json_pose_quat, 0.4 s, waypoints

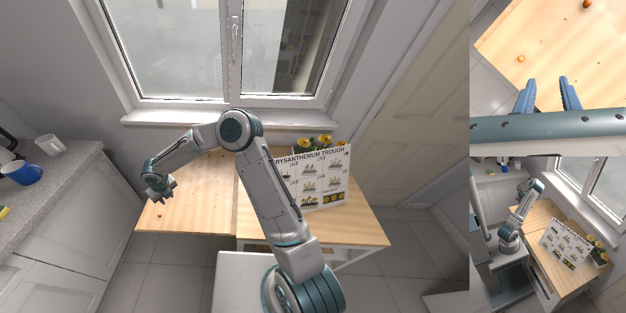R 379 478 101, 10 12 -99, 80 -60 1, 34. Base. Head 3 46. Camera 4 154 769, 70 3 -72, 5 -100 0
{"arm": {"position": [0.379, 0.478, 0.101], "rotation": [0.031, -0.890, -0.448, -0.072], "gripper": 0.034}, "base": [0.000, 0.000, 0.000], "head": [0.049, 0.798]}

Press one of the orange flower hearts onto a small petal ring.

{"arm": {"position": [0.350, 0.540, 0.044], "rotation": [0.035, -0.864, -0.499, -0.066]}}
